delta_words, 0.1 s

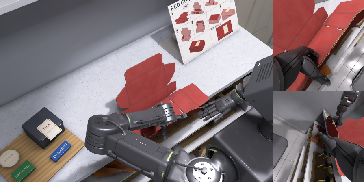R 369 1168 764, -7 100 -2, -96 -7 -27, 25, tips 47 87 63, 23 120 81, 4 129 86, -14 119 85, -34 103 71. L 104 1146 684, 10 97 -23, 36 -25 -90, 73, tips 13 6 104, 17 -80 106, 3 -80 105, -10 -79 103, -23 -80 90. Base. Camera 2021, 1 79 61, 100 -1 0

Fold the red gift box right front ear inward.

R left 1 away 1 tipaway 0t500500500i500500500m500500500r500502497l500500500 L left 1 down 10 near 2 tipnear 1 close 10t499492502i500502500m500502500r500504500l500503501 B500500500
